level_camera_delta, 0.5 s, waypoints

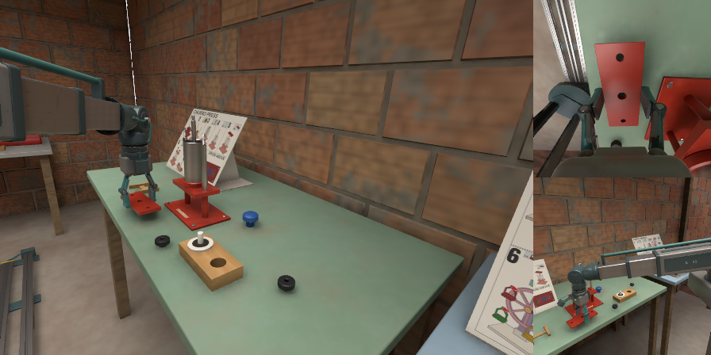R -347 310 705, 0 100 0, 71 0 70, 58. Base. Camera 353, 2 30 95, 100 -5 0

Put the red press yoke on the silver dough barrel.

R508296501500505500490 B500500500
